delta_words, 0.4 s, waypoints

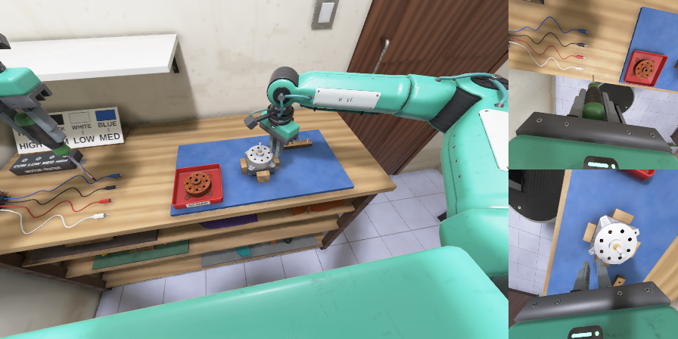R 69 420 429, 0 100 0, -65 0 76, 15. L -418 246 293, 0 100 0, 99 0 16, 29. Base. Head -10 50. Camera 548, 0 77 64, 100 0 0

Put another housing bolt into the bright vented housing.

R right 95 down 33 away 117 cw 24 L right 0 tipaway 0 close 29 B500500500
